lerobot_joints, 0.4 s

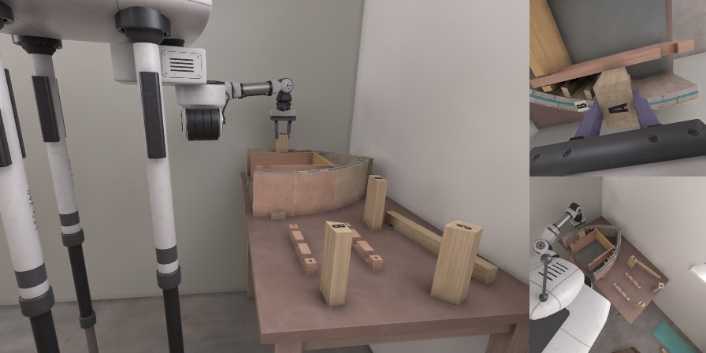R joints -84 102 85 84 79 96 104, 667 374 218, 0 0 -100, -97 26 0, 44. Torso joints 601. Base. Camera 110 -807 386, 36 89 -27, 93 -37 2
{"j1.pos": -84.3, "j2.pos": 101.6, "j3.pos": 84.9, "j4.pos": 84.3, "j5.pos": 78.9, "j6.pos": 96.4, "j7.pos": 103.9, "grip.pos": 40, "t1.pos": 600.5, "forward.pos": 0.0, "left.pos": 0.0, "turn_left.pos": 0.0}

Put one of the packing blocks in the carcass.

{"j1.pos": -85.0, "j2.pos": 98.3, "j3.pos": 87.4, "j4.pos": 86.3, "j5.pos": 81.4, "j6.pos": 92.9, "j7.pos": 103.4, "grip.pos": 31, "t1.pos": 600.5, "forward.pos": -0.2, "left.pos": 0.0, "turn_left.pos": 0.0}
